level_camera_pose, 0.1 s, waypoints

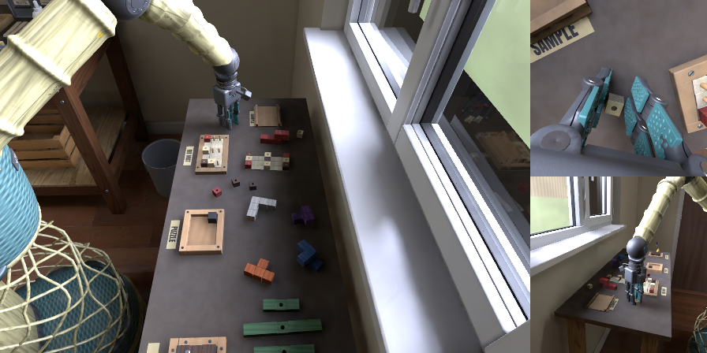R -117 756 975, 0 100 0, -62 0 -79, 28. Base. Camera 779, 1 73 68, 100 -1 0
R471689494500600500438500421028 B500500500

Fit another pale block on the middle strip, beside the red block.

R471689494500600501439500421000
